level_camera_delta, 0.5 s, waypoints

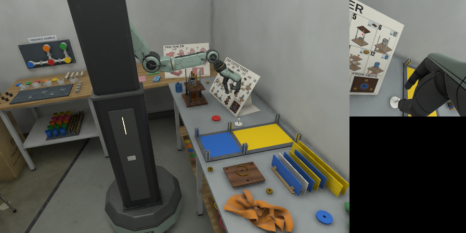R 303 673 1285, -1 100 1, 98 1 -20, 14, tips 19 33 148, 20 79 150, 8 53 90, -13 48 80. Base. Camera 885, -4 54 84, 100 7 0

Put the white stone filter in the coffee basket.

R545526443500492499501t500499500i500501500m500500500r500500500 B500500500
